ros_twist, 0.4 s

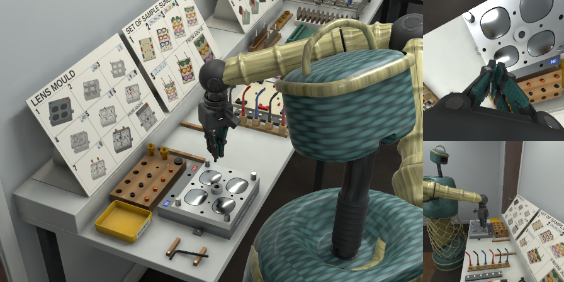R 757 -143 129, 1 0 -100, 3 100 0, 3. Base. Camera -404 477 1115, 72 -37 -59, -47 -88 -1

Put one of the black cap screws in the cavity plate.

twist: {linear: {x: -0.061, y: -0.070, z: -0.025}, angular: {x: 0.01, y: 0.01, z: 1.10}}
gripper: {position: 0.000}
cmd_vel: {linear: {x: 0.000, y: 0.000}, angular: {z: 0.000}}
